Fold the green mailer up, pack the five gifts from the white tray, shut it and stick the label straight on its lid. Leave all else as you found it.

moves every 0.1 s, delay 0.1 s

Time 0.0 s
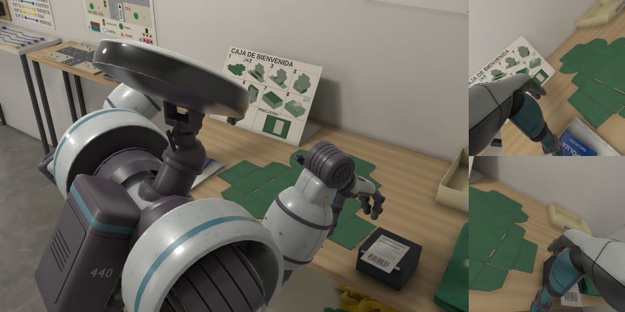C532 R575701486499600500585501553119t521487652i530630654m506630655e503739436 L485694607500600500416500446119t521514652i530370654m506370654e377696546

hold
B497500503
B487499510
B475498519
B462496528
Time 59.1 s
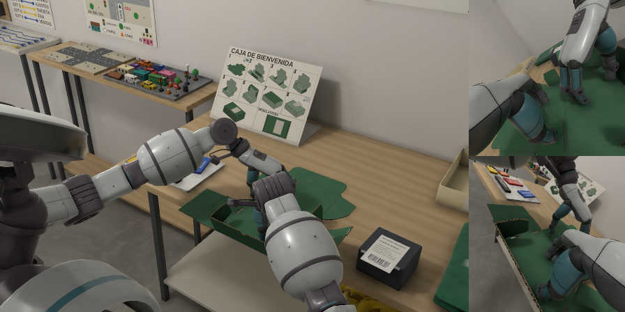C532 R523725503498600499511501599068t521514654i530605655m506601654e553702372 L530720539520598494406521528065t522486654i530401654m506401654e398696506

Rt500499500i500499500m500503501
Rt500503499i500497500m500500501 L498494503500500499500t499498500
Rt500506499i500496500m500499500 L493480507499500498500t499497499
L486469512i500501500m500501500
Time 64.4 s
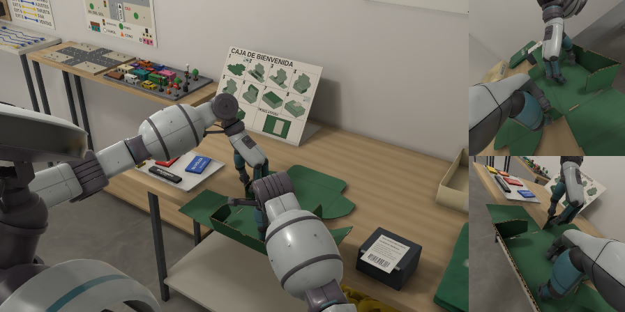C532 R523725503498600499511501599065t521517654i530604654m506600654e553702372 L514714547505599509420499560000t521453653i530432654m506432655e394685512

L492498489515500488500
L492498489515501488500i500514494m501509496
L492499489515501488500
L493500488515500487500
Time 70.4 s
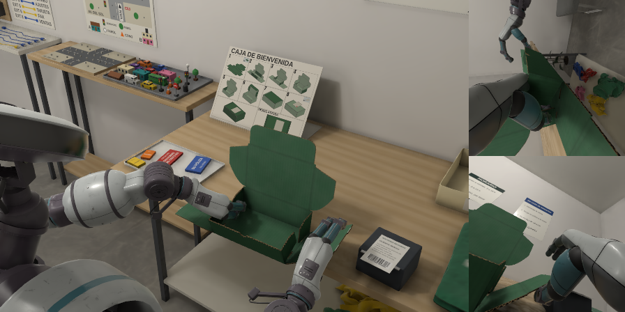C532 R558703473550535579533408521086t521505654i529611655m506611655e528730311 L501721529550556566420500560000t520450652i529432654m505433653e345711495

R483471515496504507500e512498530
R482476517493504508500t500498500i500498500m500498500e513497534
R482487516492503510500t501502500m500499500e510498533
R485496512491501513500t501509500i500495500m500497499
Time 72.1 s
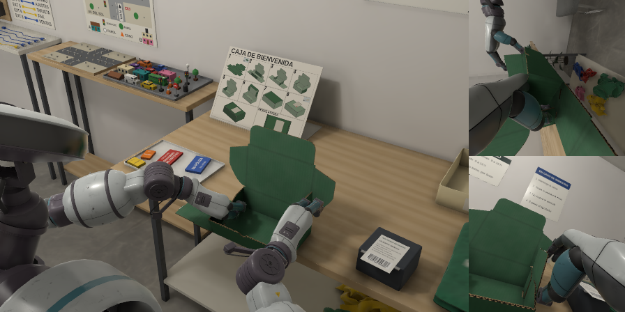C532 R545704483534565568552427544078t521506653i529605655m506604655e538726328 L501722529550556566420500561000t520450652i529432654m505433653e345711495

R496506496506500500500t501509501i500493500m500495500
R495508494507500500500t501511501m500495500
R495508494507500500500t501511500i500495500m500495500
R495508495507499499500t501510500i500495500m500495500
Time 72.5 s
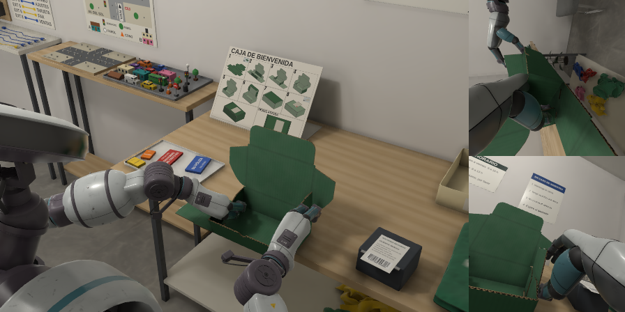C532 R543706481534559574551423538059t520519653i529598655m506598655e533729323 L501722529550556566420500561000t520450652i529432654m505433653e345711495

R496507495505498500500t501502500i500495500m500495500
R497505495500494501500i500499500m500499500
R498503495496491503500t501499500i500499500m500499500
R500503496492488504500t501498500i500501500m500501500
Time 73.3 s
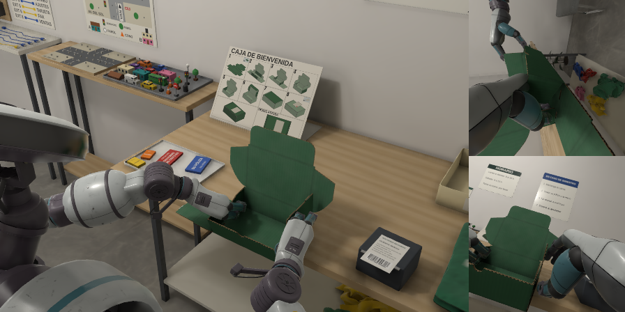C532 R540709477512569572546432557059t521519653i529599655m506598655e548711312 L501722529550556566420500561000t520450652i529432654m505433653e345711495

R495501498493497504500t500499500i501501500m500501500
R495501498494499504500t500495500i500505500m500504500
R493501500494501504500t500498500i500501500m500501500
R488501504495506504500t500495500i500504500m500504500
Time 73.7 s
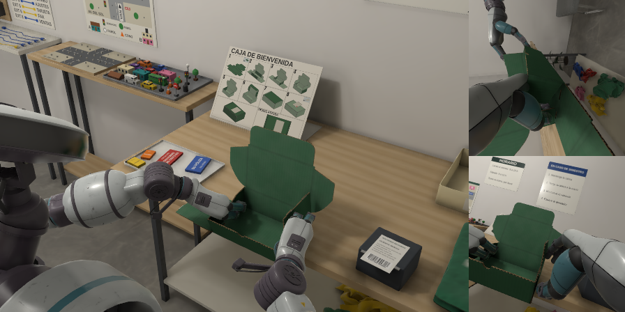C532 R537709475506575566549440563066t521515653i530603655m506601655e552706314 L501722529550556566420500561000t520450652i529432654m505433653e345711495

R483501509496510503500t500498500i501501500m500502500
R481501513496513501500t500495500i501504500m500505500
R483501515496513499500t501498500i501502500m500502500e482529543
R487502514498510498500t502497500i501503500m500502500 Lm501506498
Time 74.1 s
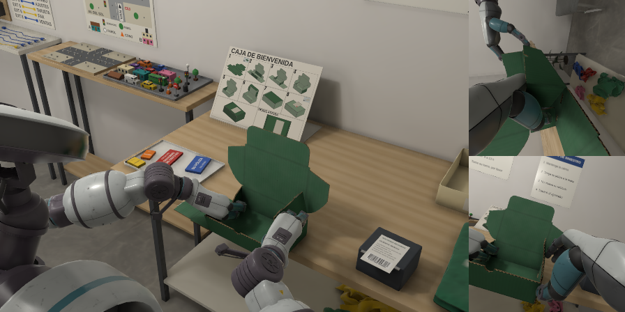C532 R531709479515578560561445557074t519511653i530605655m506605655e547717328 L500722530550556566420500560000t521450652i529431654m505434653e345711495

R492502512499505496500t503500500i500498500m500497500
R496504510500501493500t501501500i500496500m500496500
R498504509499496491500t501501500m500495500
R498506508493489494500i501495500m500496500
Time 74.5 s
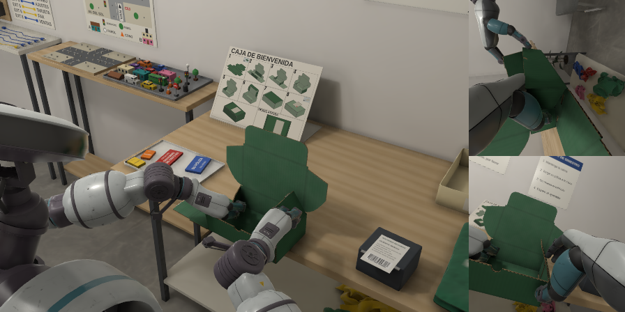C532 R529710483523577559557440556073t521509653i528605655m506601655e544720334 L501722530550556566420500560000t521450652i529431654m506434654e345711495

R499506507489484496500m500498500
R500505506487481498500i501495500e532460497
R501504504487479498500t500506500i501497500m500498499e533455496
R503503502488478498500t500507500
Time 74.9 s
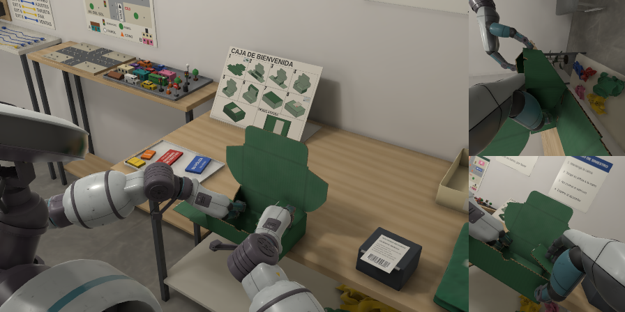C532 R529712484512587548535451580069t522511653i529601655m505600654e556706333 L500722530550556566420500560000t521450652i529431654m506434654e345711495

R503504500488477498500
R504504500488477498500t499503500i500501500m501500500
R505505501488477498500t498500500i500503500m501502501
R505506502489477499500t498495500i500507500m501507501
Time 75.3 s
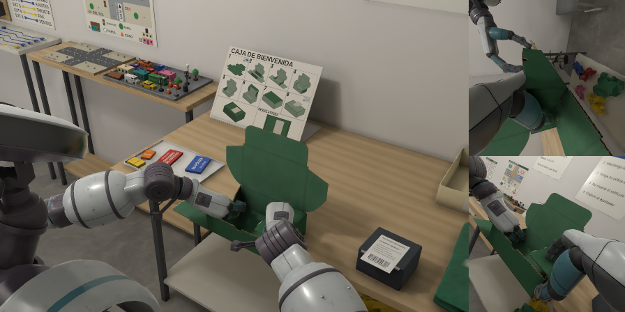C532 R530712484504592539509461592068t522514653i530602655m505602653e565688332 L500722530550556566420500560000t521450652i529431654m506434654e345711495

R507507503489478499500t499494500i500507500m501508501
R509507505489479499500m502508502
R510507508491480499500t500502500i500499500m501501502
R508507510494483500500t500508500i500495500m500497501
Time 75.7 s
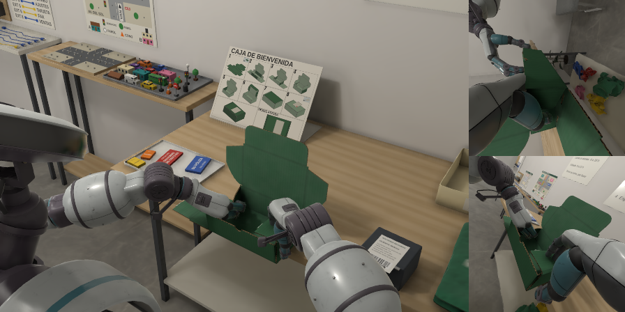C532 R532712484497596528480472594080t521508653i530608655m506610654e570676336 L500722530550556566420500560000t521450652i529431654m506434654e345711495

R507507511496485500500t501514500i500491500m500493501
R506506511497486500500t501520499i500487500m500491500
R505505510498488500500t501519498i500488499m500492500
R504504506t500508499i500495500m500496500
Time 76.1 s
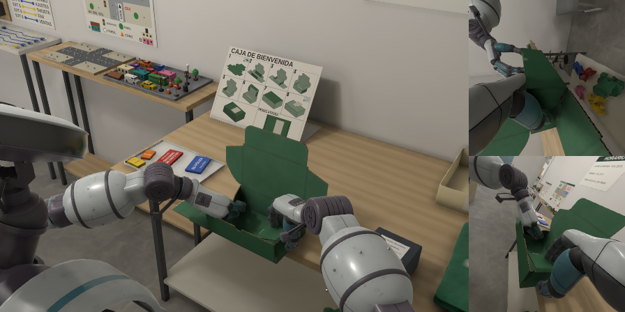C532 R534713488492597525461474588046t522531652i530593654m506600654e571675342 L500722530550556566420500560000t521450652i529431654m506434654e345711495

R502503503498498500500t499489501i500504500m499497501 Lt508478491i500516493
R501503501
hold
Ri500502500
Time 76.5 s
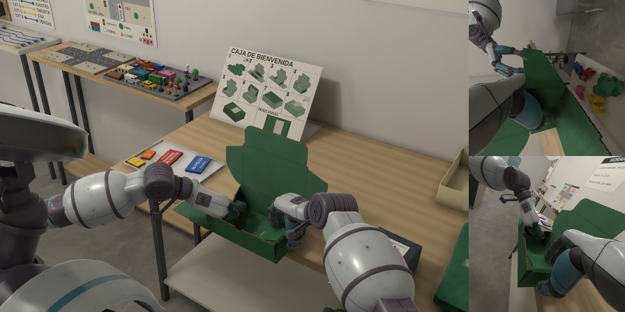C532 R535713489491597524460475588060t521518653i530598654m506599654e571675343 L500722530550556566420500560000t521450652i529431654m506434654e345711495

Rt500502500i500499500
R498504505496499499500i500499500
R493506511492497497500t501507499i500496500m500498500e500495526
R493508512490495495500t500506499
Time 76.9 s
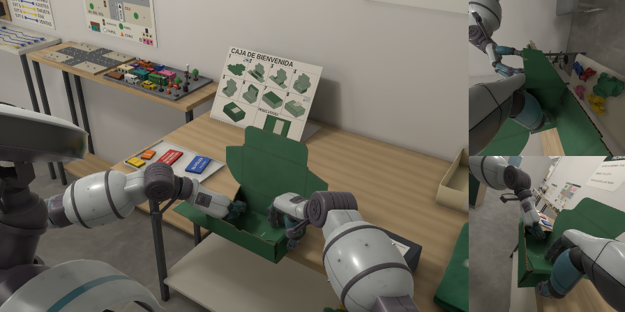C532 R533714491493598517457482588055t522521653i530596654m505599654e571675348 L500722530550556566420500560000t521450652i529431654m506434654e345711495

R498509509489493494500
R503509505489491494500t500505500i500498500m500498500
R505510504490489495500i500498500
R506509504492487495500
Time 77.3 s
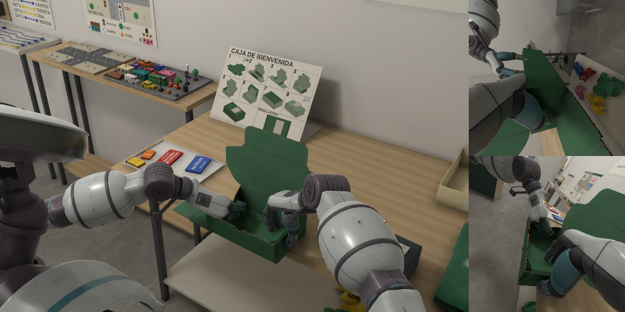C532 R534717492498600504446495584051t522525653i530594654m506598654e570672359 L500722530550556566420500560000t521450652i529431654m506434654e345711495

R506509503493485496500
R506508503496485497500
R507508502498486499500
R508509501500486500500
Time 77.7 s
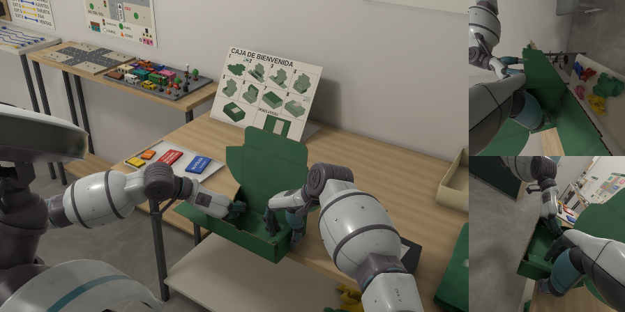C532 R536720493502600499429502570049t522526653i530593654m505598654e569672367 L500722530550556566420500560000t521450652i529431654m506434654e345711495

R509509501500487501500 Lt507478491
R507508501500491501500e498500506
Re499499503
hold
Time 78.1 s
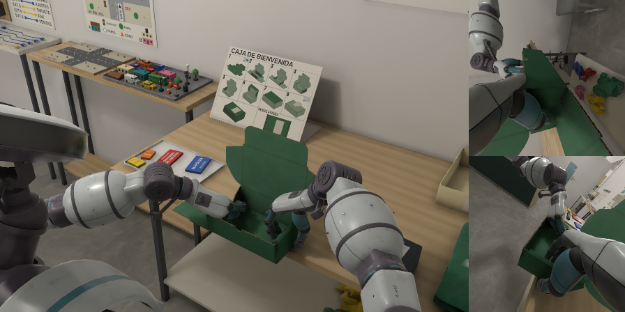C532 R538721493500600501420499560050t522526653i530595654m505597654e568673370 L500722530550556566420500560000t521450652i529431654m506434654e345711495

hold
hold
hold
hold
hold
hold
hold
hold
hold
hold
hold
hold
hold
Lt506478491
hold
hold
hold
hold
hold
hold
hold
hold
hold
hold
hold
hold
hold
hold
hold
hold
hold
hold
hold
hold
hold
Lt505479492i500517493m500505498
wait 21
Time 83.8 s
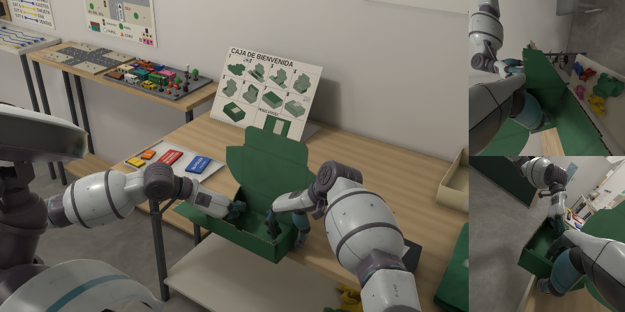C532 R538721493500600500420499560049t522526653i530595654m505597654e568673370 L500722530550556566420500560000t521450652i529431654m506434654e345711495

hold
hold
hold
hold
hold
hold
hold
hold
hold
hold
hold
hold
hold
hold
hold
hold
hold
hold
hold
hold
hold
hold
hold
hold
Lt504479492
hold
hold
hold
hold
hold
hold
hold
hold
hold
hold
hold
R502503500
hold
hold
hold
hold
hold
hold
hold
hold
hold
hold
hold
hold
hold
hold
hold
hold
hold
hold
hold
hold
hold
hold
hold
hold
hold
hold
hold
hold
hold
hold
hold
hold
hold
hold
hold
hold
hold
hold
hold
hold
hold
Lt504480492
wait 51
Lt503481492i501517492m500506497
hold
hold
Li498515493m501504498
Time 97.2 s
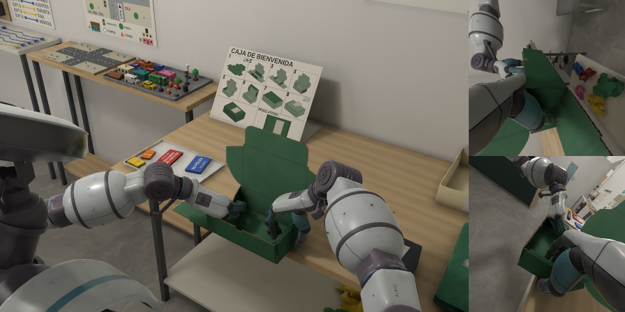C532 R538721493500600500420500560049t522526653i530595654m505597654e568673370 L500722530550556566420500560000t521450652i531432654m505434653e345711495

hold
hold
hold
Lt503481493i500517493m500506498
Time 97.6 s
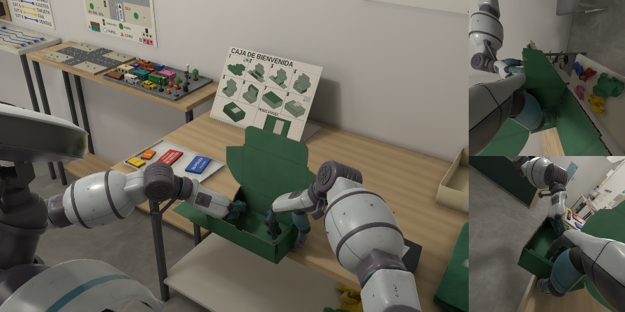C532 R538721493500600500420500560049t522526653i530595654m505597654e568673370 L500722530550556566420500560000t520450652i530431654m505434654e345711495

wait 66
R502504500
hold
hold
hold
hold
hold
hold
hold
hold
hold
hold
hold
hold
hold
hold
Lt504481493m501506496
hold
hold
hold
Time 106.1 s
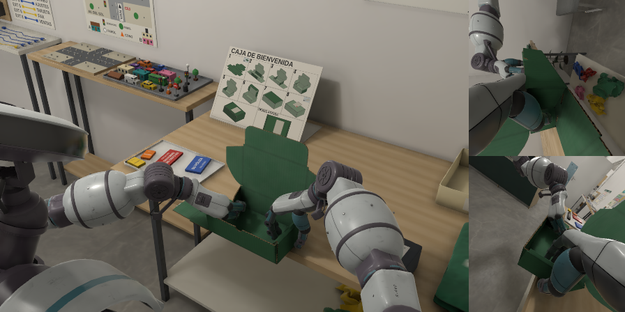C532 R538721493500600500420500560049t522526653i530595654m505597654e568673370 L500722530550556566420500560000t521450652i530431654m506434653e345711495

hold
hold
hold
hold
hold
hold
hold
hold
hold
hold
hold
hold
hold
hold
hold
hold
hold
hold
hold
hold
hold
hold
hold
hold
hold
hold
hold
hold
hold
hold
hold
hold
hold
hold
hold
hold
hold
Lt503481493m501505498
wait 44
R502504501 Lt504481493m500506497
hold
hold
hold
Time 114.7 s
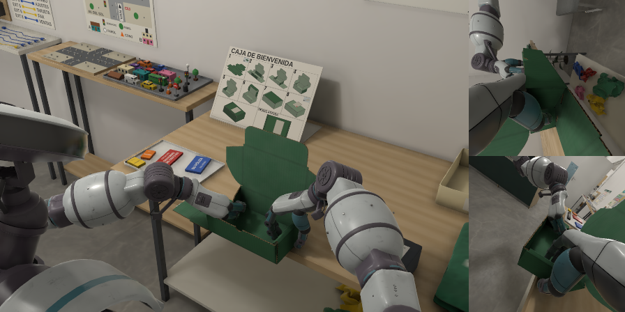C532 R538722493500600500420500560049t522526653i530595654m505597654e568673370 L500722530550556566420500560000t521450652i530431654m505434653e345711495

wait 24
Lm500505498
hold
hold
hold
hold
hold
hold
hold
hold
hold
hold
hold
hold
hold
hold
hold
hold
hold
hold
hold
hold
Rt500499500i500499500
Rt500496500i500501500
Rt500494500
hold
R502502499
R501501499t500502500i500501500
